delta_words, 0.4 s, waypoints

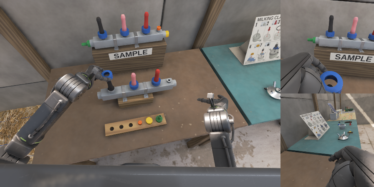R 316 525 305, -15 67 73, 98 0 19, 60, tips 13 -11 103, 13 88 104, 5 37 62, -9 34 55, -18 32 51. L -152 461 387, 59 72 37, 53 0 -85, 28, tips 13 -11 104, 12 -65 105, 5 -38 53, -8 -36 47, -18 -35 43. Base. Head 1 58. Camera 710, 0 85 53, 100 0 0

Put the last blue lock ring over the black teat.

R right 0 close 1t500500500i500501500m500499500r500500500l500500500 L left 1 down 32 ccw 10 close 15t501481497i502518496m500500500r500500500l500500500 B500500500
